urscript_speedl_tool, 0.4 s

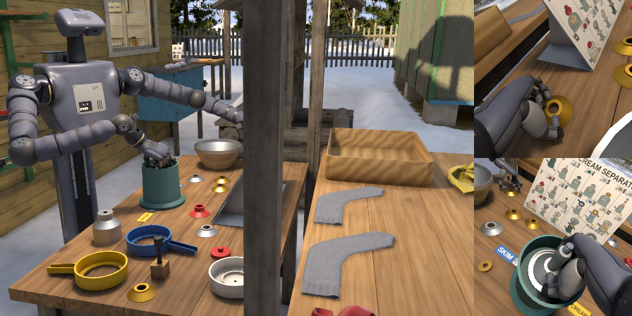R -282 487 1450, 1 95 30, 100 -1 -2, 19, tips 17 23 107, 18 69 108, 6 45 63, -10 43 56, -22 42 50. L 78 602 1772, -25 95 -18, -59 0 81, 20, tips 16 -22 106, 17 -71 107, 6 -44 75, -10 -40 66, -21 -39 60. Base. Camera 614, 0 29 96, 100 1 0

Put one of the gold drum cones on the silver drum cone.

speedl(in_tool([0.000, 0.000, 0.002, 0.00, 0.00, 0.00]), a=5) # right
rq_move(188) # right
set_thumb([0.000, -0.022, 0.004]) # right
set_index([-0.003, 0.027, 0.005]) # right
set_middle([0.000, -0.001, 0.004]) # right
set_ring([0.001, -0.003, 0.003]) # right
set_little([0.000, 0.000, 0.000]) # right
speedl(in_tool([0.000, 0.000, 0.000, 0.00, 0.00, 0.00]), a=5) # left
rq_move(207) # left
set_thumb([0.002, -0.003, 0.000]) # left
set_index([0.002, 0.008, 0.000]) # left
set_middle([0.000, 0.000, -0.003]) # left
set_ring([0.000, 0.000, 0.000]) # left
set_little([0.001, 0.001, -0.002]) # left
set_base([0.000, 0.000, 0.000])
